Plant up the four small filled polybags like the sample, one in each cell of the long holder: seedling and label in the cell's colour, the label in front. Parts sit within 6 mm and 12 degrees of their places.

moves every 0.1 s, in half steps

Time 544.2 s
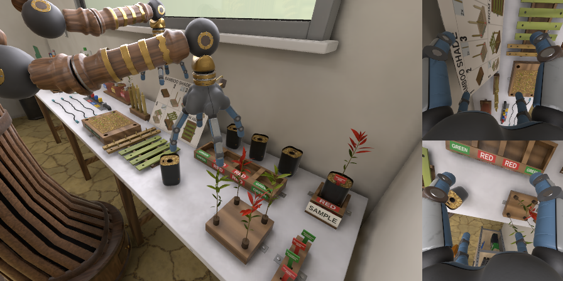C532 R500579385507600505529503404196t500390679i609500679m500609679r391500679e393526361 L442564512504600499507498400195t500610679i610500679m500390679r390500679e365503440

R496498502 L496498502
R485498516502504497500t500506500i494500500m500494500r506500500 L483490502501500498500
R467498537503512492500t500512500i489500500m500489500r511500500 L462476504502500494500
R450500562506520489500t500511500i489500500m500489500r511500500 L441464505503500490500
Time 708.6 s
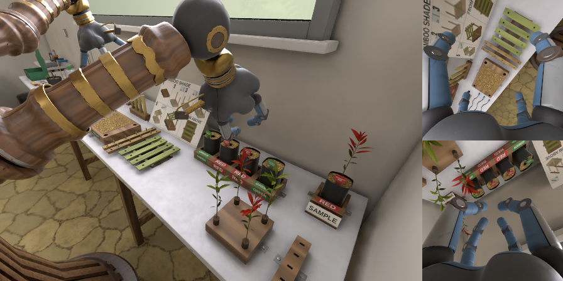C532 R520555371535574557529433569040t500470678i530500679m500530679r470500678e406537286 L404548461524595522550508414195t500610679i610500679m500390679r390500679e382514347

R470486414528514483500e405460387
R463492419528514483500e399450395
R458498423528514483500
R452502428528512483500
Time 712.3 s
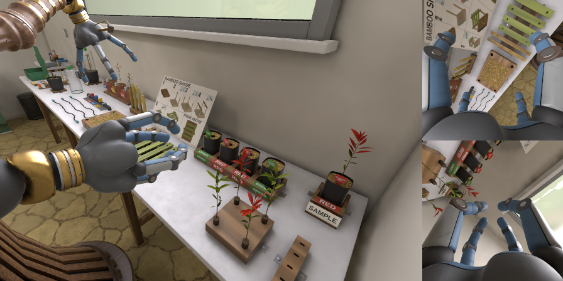C532 R479558346566521572515402515040t500470678i530500679m500530679r470500678e338506270 L393547476524594523549508413195t500610679i610500679m500390679r390500679e369514364

hold
hold
hold
hold
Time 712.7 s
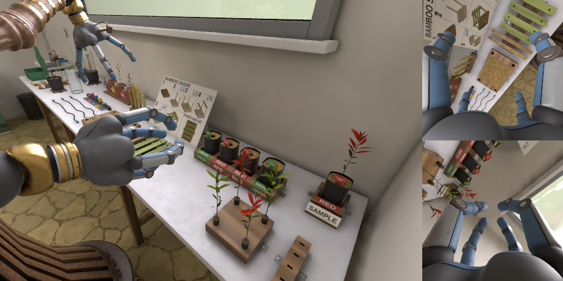C532 R477558349566521572514402516040t500470678i530500679m500530679r470500678e337505271 L390548479524595522549507413195t500610679i610500679m500390679r390500679e368514364

L501498496
R498504499 L497504500
R496514502e500516500 L496516502e500516500
R495524504e498530499 L495528504e500530500
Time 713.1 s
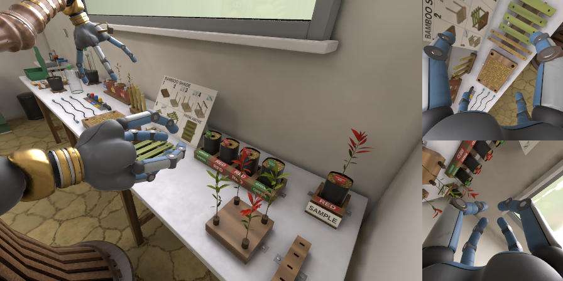C532 R478560348566521572514402516040t500470678i530500679m500530679r470500678e337507271 L391549478524595522549508413195t500610679i610500679m500390679r390500679e368515364

R496534502e498538499 L496538502e500540500
R497544500e500542503 L497544500e500540497
R498552499e501546508 L498550499e498542496
R498546499e501544506 L498546499e497540498
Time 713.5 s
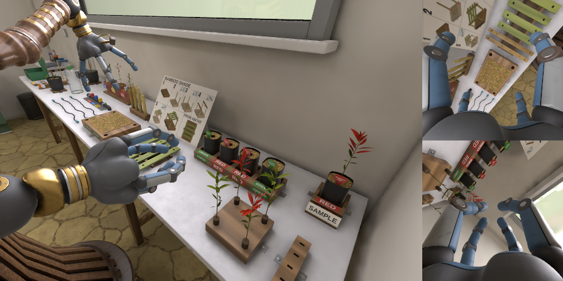C532 R477569348566521572514402516040t500470678i530500679m500530679r470500678e337516272 L391559478524595522549508413195t500610679i610500679m500390679r390500679e368524364

R497538500e500540500 L497540500e498540499
R496534502e500538497 L496536499e502540501
R496536502e500540497 L494538501e502542501
R497540500e501542498 L497540500e502542501
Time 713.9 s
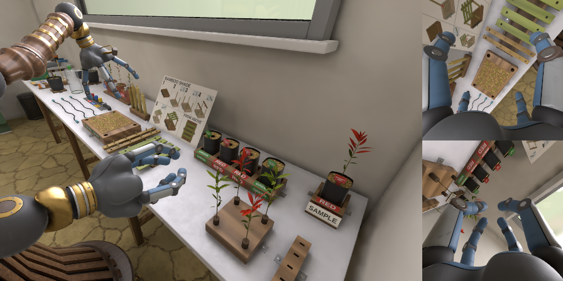C532 R477578348566521572514402516040t500470678i530500679m500530679r470500678e337525272 L391568478524595522549508413195t500610679i610500679m500390679r390500679e368533364

R497540500e500542500 L499540502e500542500
R497540500e500540500 L497540500e500540500
R497538500e500540500 L497540500e500540500
R497538500e500540500 L497540500e500540500
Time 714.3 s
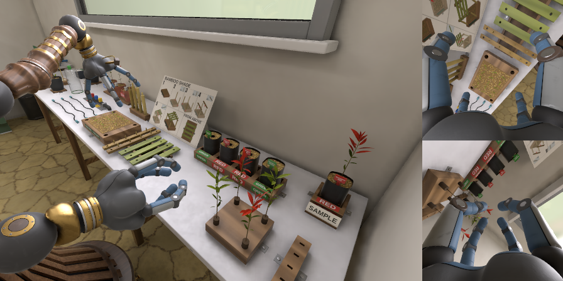C532 R477587348566521572514402516040t500470678i530500679m500530679r470500678e337534272 L391577478524595522549508413195t500610679i610500679m500390679r390500679e368542364

R497536500e501540498 L497538500e502540501
R497538500e500540500 L497540500e500540500
R497538500e500540500 L497538500e500540500
R497538500e500540500 L497538500e500540500
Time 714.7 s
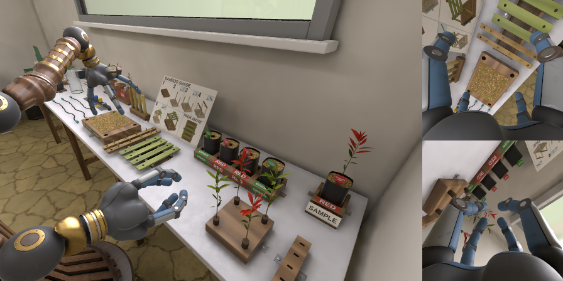C532 R477596348566521572514402516040t500470678i530500679m500530679r470500678e337543272 L391586478524594522549508413195t500610679i610500679m500390679r390500679e368551364

R497536500e500538497 L497536500e502540501
R497528500e500534490 L497528500e502540504
R497514500e500522490 L497516500e502528504
hold
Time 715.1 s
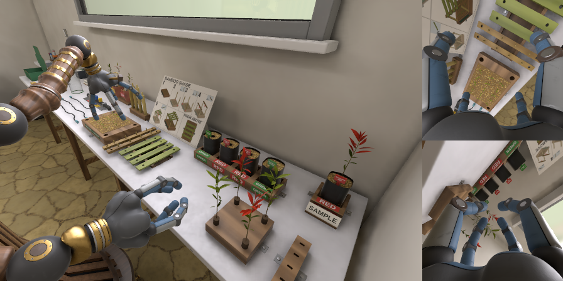C532 R477602348566521572514402516040t500470678i530500679m500530679r470500678e337550271 L391592478524594522549508413195t500610679i610500679m500390679r390500679e368559364

hold
R508510486
R522522471
R535534454
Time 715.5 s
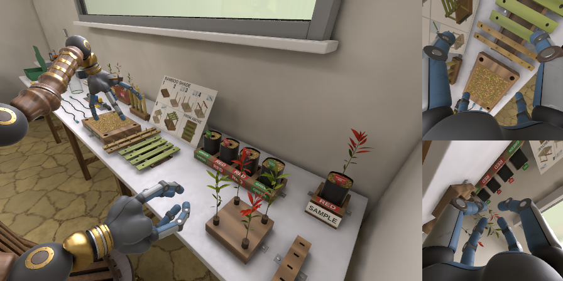C532 R480605345566521572514402516040t500470678i530500679m500530679r470500678e339552271 L391592478524594522549508413195t500610679i610500679m500390679r390500679e368559364

R545542444e537532508
R552544452e549534505
R554538468e552534504
R545524494e544528506
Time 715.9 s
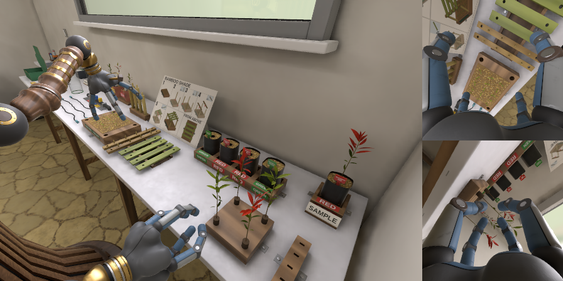C532 R491614335566521573514402515040t500470678i530500679m500530679r470500678e349559273 L391592478524594522549508413195t500610679i610500679m500390679r390500679e368559364

R530510510e529518502
R513502512e514508498
R502498504e504502498
Re500498500
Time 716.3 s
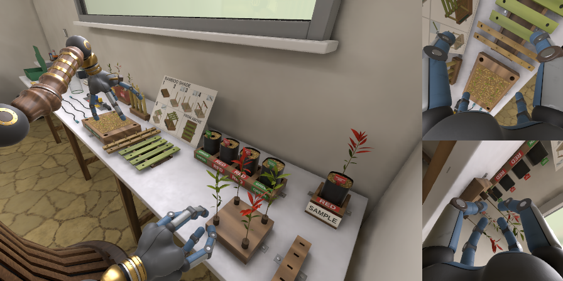C532 R496615337566521572514402515040t500470678i530500679m500530679r470500678e353562274 L391592478524595522549508413195t500610679i610500679m500390679r390500679e368559364

hold
Rt500510501
Rt500515498
Rt500524488
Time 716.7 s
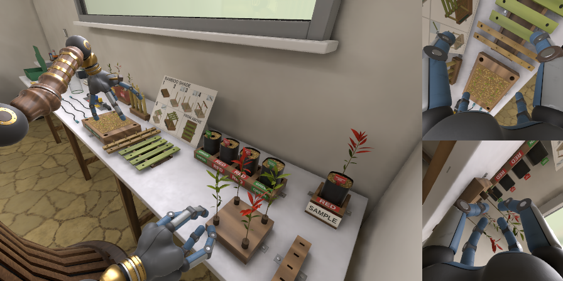C532 R496615336566521572514402516032t500479679i530500679m500530679r470500678e353562274 L391592478524595522549508413195t500610679i610500679m500390679r390500679e368559364

Rt500530477
Rt500527477
Rt500521481
Rt500517484
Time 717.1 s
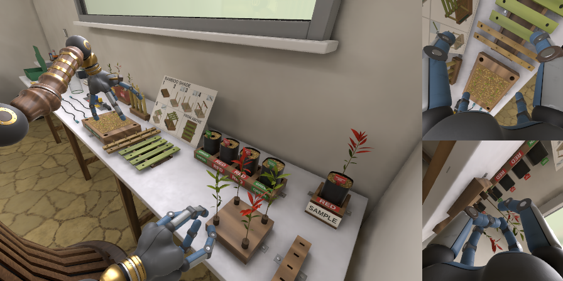C532 R496615337566521572514402516000t500513653i530500679m500530679r470500678e353562274 L391592478524595522549508413195t500610679i610500679m500390679r390500679e368559364

Rt500516479
Rt500516475
Rt500511483
Rt500505488
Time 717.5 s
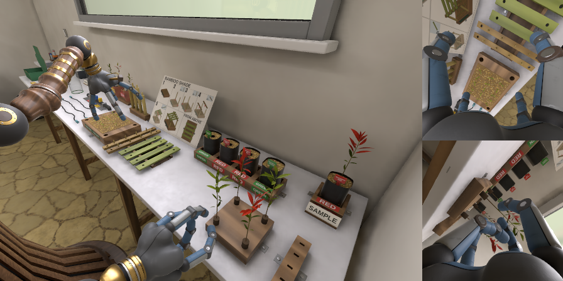C532 R496615337566521572514402516000t500533626i530500679m500530679r470500678e353562274 L391592478524595522549508413195t500610679i610500679m500390679r390500679e368559364

hold
Rt500500497
Rm500492500
Rm500488496
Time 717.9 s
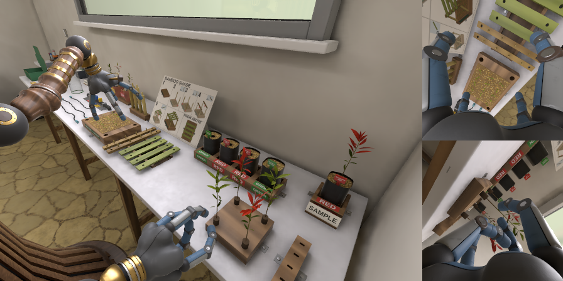C532 R496615337566521572514402516000t500534621i530500679m500529679r470500678e353562274 L391592478524595522549508413195t500610679i610500679m500390679r390500679e368559364

Rt500500501m500483492
Rm500483491
Rm500484490
Rm500485489
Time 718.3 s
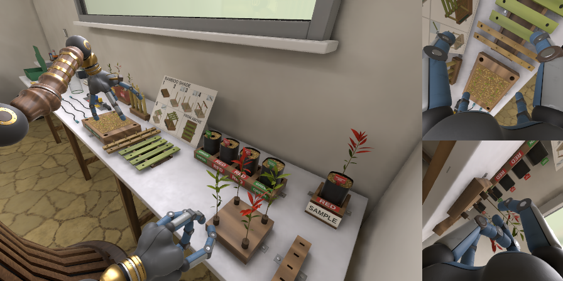C532 R496615337566521572514402516000t500534622i530500679m500509670r470500678e353562274 L391592478524595522549508413195t500610679i610500679m500390679r390500679e368559364

Rm500485489
Rt500501500m500486488
Rt500501499m500487488
Rt500501500m500487488
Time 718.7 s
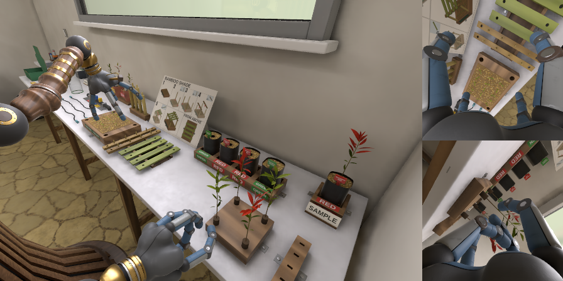C532 R496615337566521572514402516000t500534620i530500679m500501662r470500678e353562274 L391592478524595522549508413195t500610679i610500679m500390679r390500679e368559364

Rt500501501m500487487
Rt500501502m500488487
Rm500488487
R500498503t500501502m500495495
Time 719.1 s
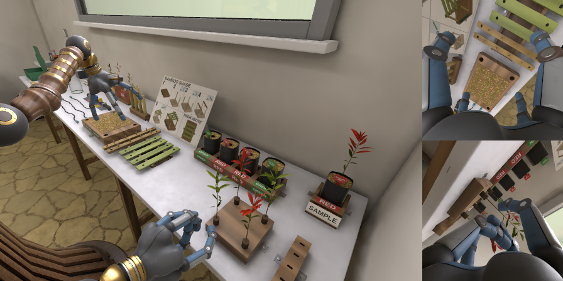C532 R496615337566521572514402516000t500534618i530500679m500496654r470500678e353562274 L391592478524595522549508413195t500610679i610500679m500390679r390500679e368559364

R512498514t500501503m500495494
R525498527
R530498533t500500499e530516503
R530498533500502500500e530514503
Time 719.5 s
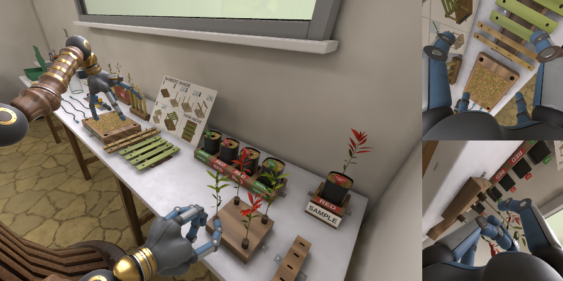C532 R501615341566521572514402515000t500534618i530500679m500496653r470500678e358564274 L391592478524595522549508413195t500610679i610500679m500390679r390500679e368559364

R524498528m500495494e526512502
R517498521m500495494e519510502
R510498513t500501501e514508501
R505498506t500501502m500495494e510504500
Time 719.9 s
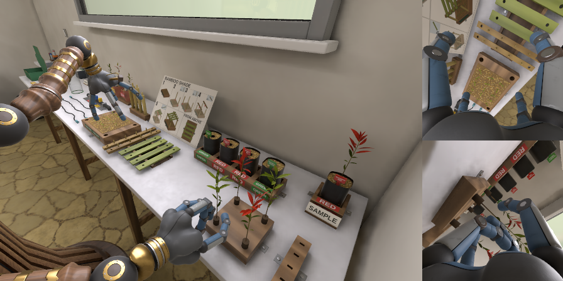C532 R505615347566521572514402515000t500533617i530500679m500494649r470500678e362567275 L391592478524595522549508413195t500610679i610500679m500390679r390500679e368559364

R500498503t500501503e504502501
Rt500501504e502500501
Rm500495494
Rt500500501m500495494
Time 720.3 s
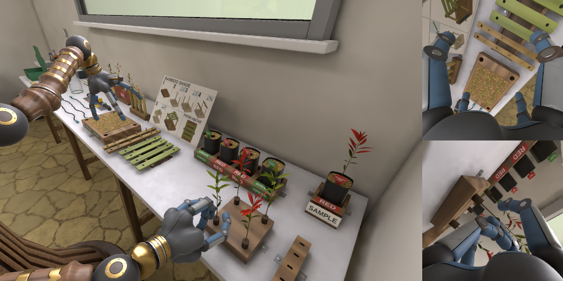C532 R506615347566521572514402515000t500534617i530500679m500494647r470500678e363567275 L391592478524595522549508413195t500610679i610500679m500390679r390500679e368559364

Rt500499500i497500500m500495494r503500500
hold
Rt500500501i497500500m500496494r503500500
Rt500501502i497500500m500496494r503500500
Rt500501503i497500500m500496494r503500500
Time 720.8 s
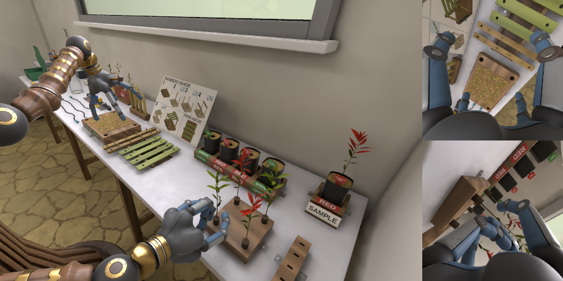C532 R506615347566521572514402515000t500533616i526500679m500493644r473500679e363567275 L391592478524595522549508413195t500610679i610500679m500390679r390500679e368559364

Rt500501504i497500500m500496494r503500500
Rt500501505i497500500r503500500
Ri497500500m500496494r503500500
Rt500499502i497500500m500496494r503500500
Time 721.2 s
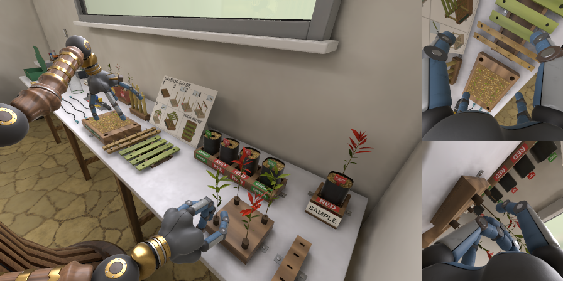C532 R506615347566521572514402515000t500535616i523500679m500494644r477500679e363567275 L391592478524595522549508413195t500610679i610500679m500390679r390500679e368559364

Rt500499501i497500500m500496494r503500500
Rt500499502i497500500r503500500
Ri497500500m500496494r503500500
Rt500500504i497500500r503500500
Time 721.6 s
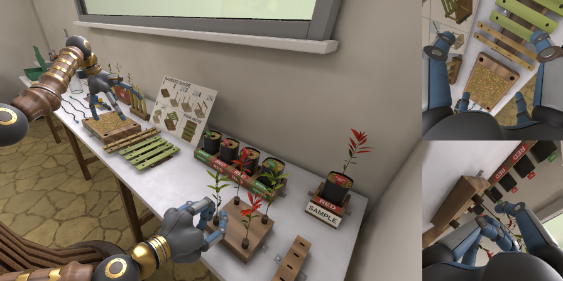C532 R506615347566521572514402515000t500534615i520500679m500493642r480500679e363567275 L391592478524595522549508413195t500610679i610500679m500390679r390500679e368559364

Ri497500500m500496494r503500500
Rt500500505i497500500m500496494r503500500
Rt500500506i497500500r503500500
Rt500500505i497500500r503500500
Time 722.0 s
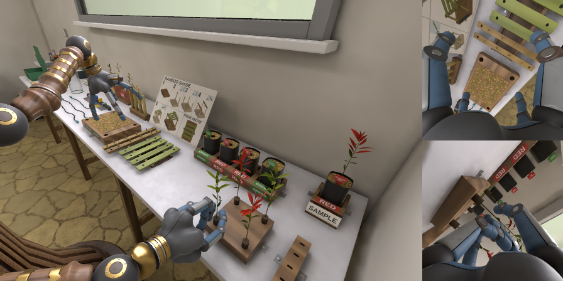C532 R506615347566521572514402515000t500534616i516500679m500494641r483500679e363567275 L391592478524595522549508413195t500610679i610500679m500390679r390500679e368559364

Rt500499502i497500499m500496494r503500499
Ri496500499m500496494r503500499
Ri496500499r503500499
Rt500499503i496500499m500496494r503500499
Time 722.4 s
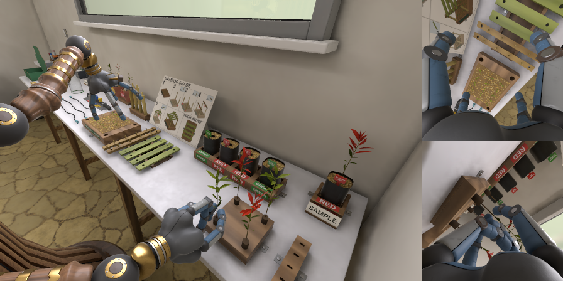C532 R506615347566521572514402515000t500534615i512500678m500493640r487500678e363567275 L391592478524595522549508413195t500610679i610500679m500390679r390500679e368559364

Rt500500504i495500499r503500500
Ri495500498r504500499
Rt500500506i495500498r504500499
Ri493500496r505501498
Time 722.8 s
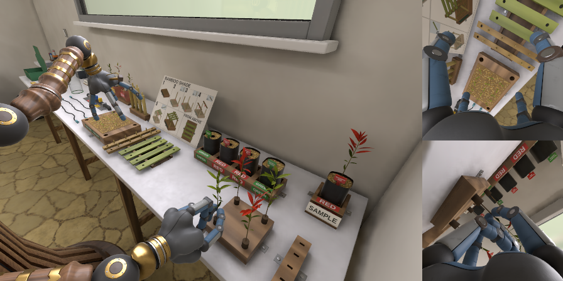C532 R506615347566521572514402515000t500534615i509500678m500493640r489500678e363567275 L391592478524595522549508413195t500610679i610500679m500390679r390500679e368559364

Ri493500496r505501498
Rt500499503i493500496r506501497
Rt500499502i493500496r507501496
hold
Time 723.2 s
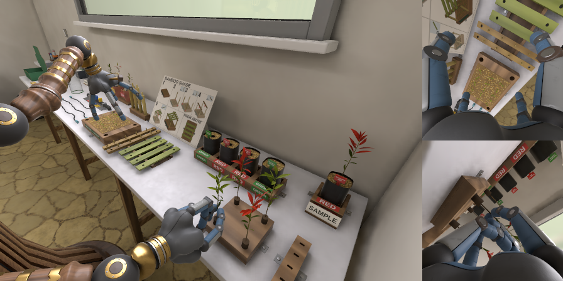C532 R506615347566521572514402515000t500534615i508500677m500493640r489500678e363567275 L391592478524595522549508413195t500610679i610500679m500390679r390500679e368559364

R497490500t500499503r507500496
R497480500
R498470499
R498462499e499490479
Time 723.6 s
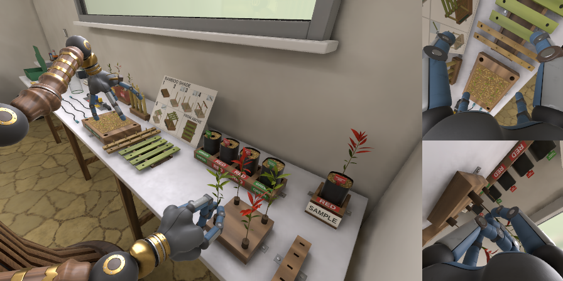C532 R506612347566521572515402515000t500534615i508500677m500493639r490500678e362566273 L391592478524595522549508413195t500610679i610500679m500390679r390500679e368559364

R496456502e501486473
R492452507e499482469
R488442519500498500500e502478461
R484436531502498501500e508474453
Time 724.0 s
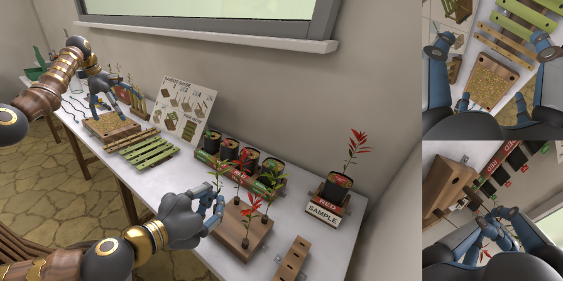C532 R505601349566522572515402516000t500534615i508500677m500493640r490500678e362561266 L391592478524595522549508413195t500610679i610500679m500390679r390500679e368559364

R483434545500498503500e520474450
R484436561500498503500e523488470
R487440573500498503500e507516520
R493446582e494542568
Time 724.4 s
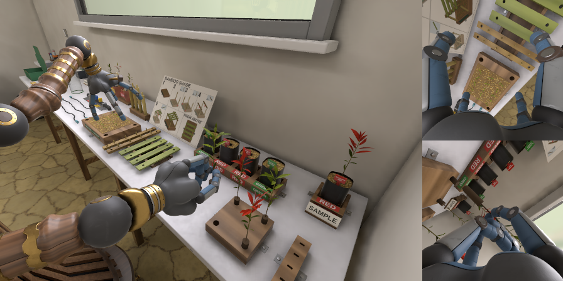C532 R502588361564523573517403516000t500534615i508500677m500493640r490500678e365560261 L391592478524594522549508413195t500610679i610500679m500390679r390500679e368559364

R498454589500502503500e494552591
R500460596500502503500
R502466597500502503500
R503472598499504502500
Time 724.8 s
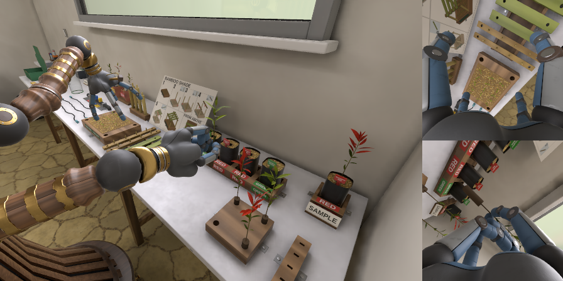C532 R502579382565524572519403515000t500534615i508500677m500493640r490500678e365571281 L391592478524595522549508413195t500610679i610500679m500390679r390500679e368559364

R505476599499506502500
R505476602500506500500
R502480602498506499500
R502484602500506497500
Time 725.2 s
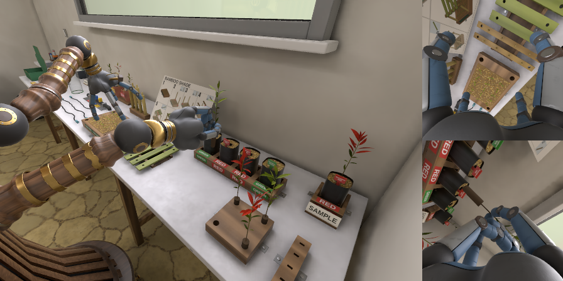C532 R504575404568525569520403515000t500534615i508500677m500493640r490500678e370578300 L391592478524594522549508413195t500610679i610500679m500390679r390500679e368559364

R500488603500506497500
R497490603499506494500
R497492603499506494500
R494496601501506496500
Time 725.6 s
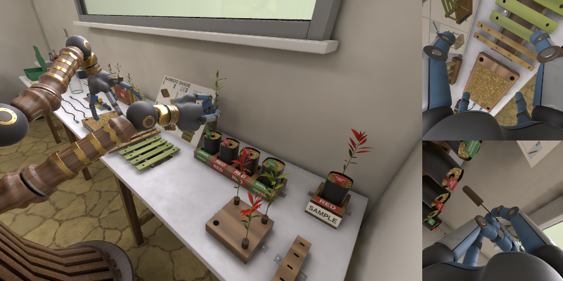C532 R505573427572522566518403514000t500534614i508500677m500493639r490500678e378581314 L391592478524594522549508413195t500610679i610500679m500390679r390500679e368559364

R491502594501506496500
R489512577500506497500
R490520553500504497500
R492524524
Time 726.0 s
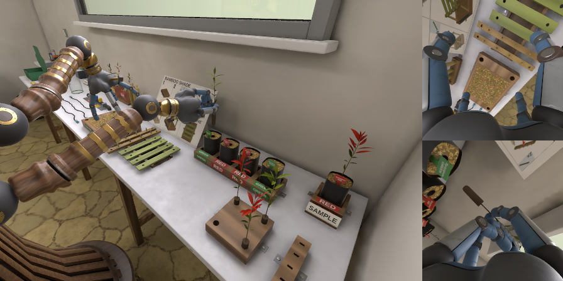C532 R504575444576520562516402513000t500534615i508500677m500493640r490500678e385583322 L391592478524595522549508413195t500610679i610500679m500390679r390500679e368559364

R495520506
R494510501
hold
R498500499
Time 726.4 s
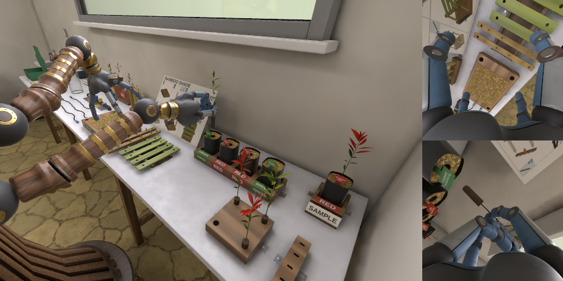C532 R503578445576520562516402513000t500534615i508500677m500493640r490500678e385583322 L391592478524594522549508413195t500610679i610500679m500390679r390500679e368559364

hold
R498502499
R497512500
R497524500498500499500
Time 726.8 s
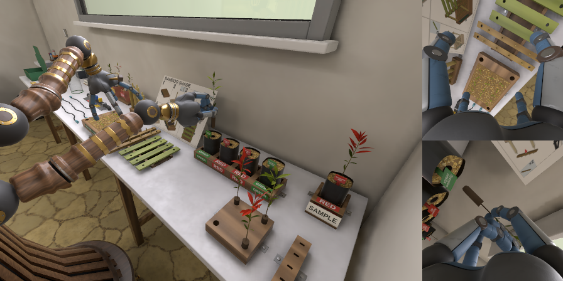C532 R503580445575520562516402513000t500534615i508500677m500493640r490500678e384583322 L391592478524595522549508413195t500610679i610500679m500390679r390500679e368559364

R498530499
R498534499
R497530500
R497526500
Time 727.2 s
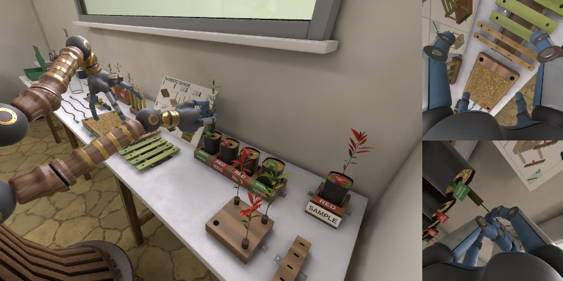C532 R503587445576520562515402513000t500534615i508500677m500493640r490500678e383583322 L391592478524595522549508413195t500610679i610500679m500390679r390500679e368559364

R498516499
R498512499
R498512499
R497516500
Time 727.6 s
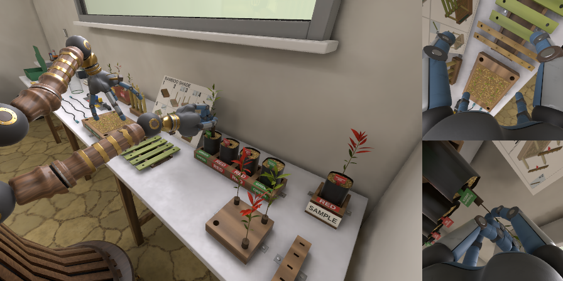C532 R504591445576520562515402513000t500534614i508500677m500493639r490500678e383582322 L391592478524595522549508413195t500610679i610500679m500390679r390500679e368559364

R497524500
R497530498
R497530498
R498530499
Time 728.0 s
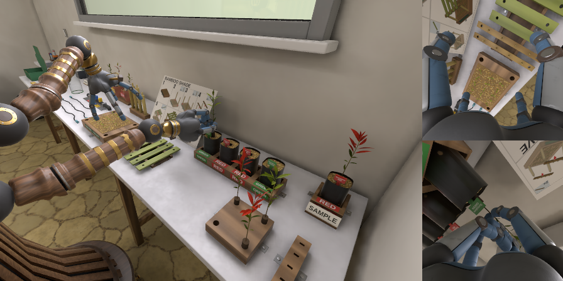C532 R503597445576520562515402513000t500534615i508500677m500493640r490500678e382582322 L391592478524595522549508413195t500610679i610500679m500390679r390500679e368559364

R498524499
R497518500
R497510500
R498506499
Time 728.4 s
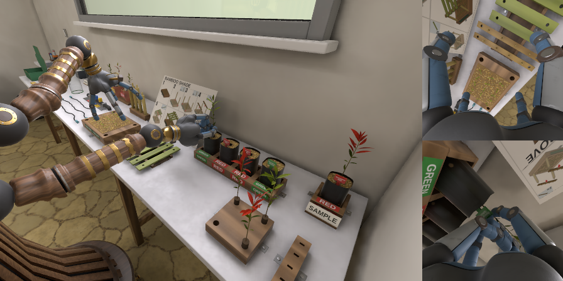C532 R503601445576520562515402513000t500534615i508500677m500493640r490500678e382582323 L391592478524595522549508413195t500610679i610500679m500390679r390500679e368559364

hold
hold
hold
hold
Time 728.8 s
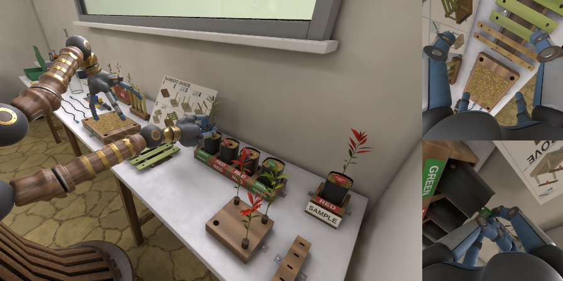C532 R504602445576520562515402513000t500534615i508500677m500493640r490500678e382582323 L391592478524595522549508413195t500610679i610500679m500390679r390500679e368559364

Ri503500500r497500500
Rt500499503
Ri503500500r497500500
Ri503500500r497500500
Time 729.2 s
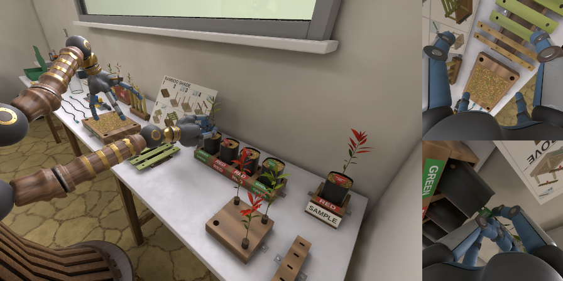C532 R504602445576520562515402513000t500534614i510500677m500493640r487500678e382582323 L391592478524595522549508413195t500610679i610500679m500390679r390500679e368559364

Rt500500504i503500500r497500500
Rt500500505i503500500r497500500
Rt500500505i503500500r497500500
Rt500500506i504500501r496500501
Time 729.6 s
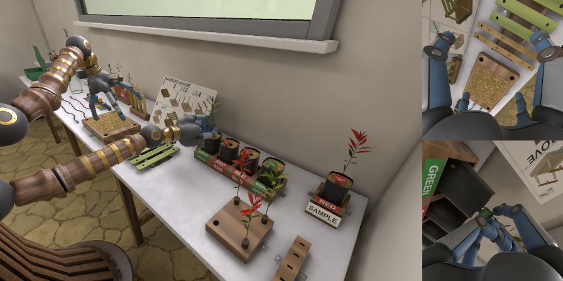C532 R504602445576520562515402513000t500534615i514500677m500493639r484500678e382582323 L391592478524595522549508413195t500610679i610500679m500390679r390500679e368559364

Rt500500507i505500502m500496494r496500501
Ri505500502
Rt500498503m500496494
Rt500498502
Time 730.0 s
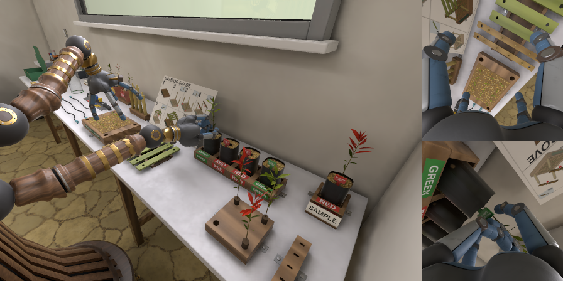C532 R504602445576520562515402513000t500535615i519500679m500494640r480500679e382582323 L391592478524595522549508413195t500610679i610500679m500390679r390500679e368559364

hold
Rt500499503
Rt500500504
Rt500500505m500496494
